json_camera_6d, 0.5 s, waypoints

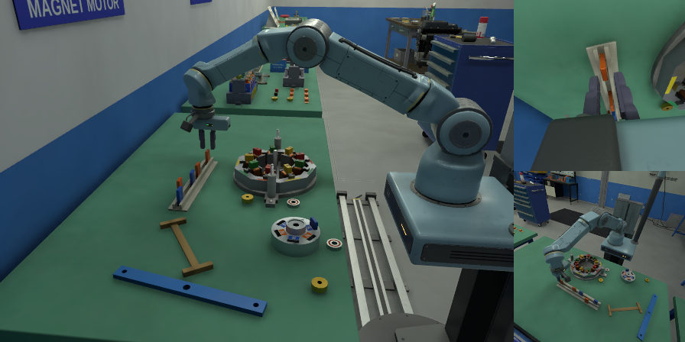R -157 -80 1167, -1 91 42, 99 8 -15, 20. Base. Camera 498, 1 -90 -43
{"arm": {"position": [-0.157, -0.080, 1.167], "rotation": [0.164, -0.417, 0.894, 0.986, 0.076, -0.146], "gripper": 0.020}, "base": [0.000, 0.000, 0.000]}

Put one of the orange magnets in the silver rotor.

{"arm": {"position": [-0.155, -0.062, 1.175], "rotation": [0.164, -0.417, 0.894, 0.986, 0.076, -0.146], "gripper": 0.020}, "base": [0.000, 0.000, 0.000]}
